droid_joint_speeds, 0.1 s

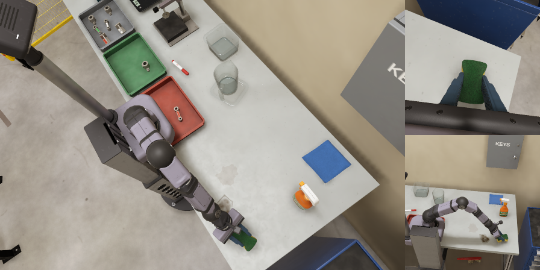R joints 85 52 92 63 7 -72, 140 -602 42, 15 -52 -84, -96 -27 0, 42. Torso joints 907. Camera 169 -590 1292, 6 36 -93, 82 -55 -16

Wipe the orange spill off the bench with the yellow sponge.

[0.00, 0.00, 0.00, -0.01, 0.00, 0.01, 0.69, 0.000]
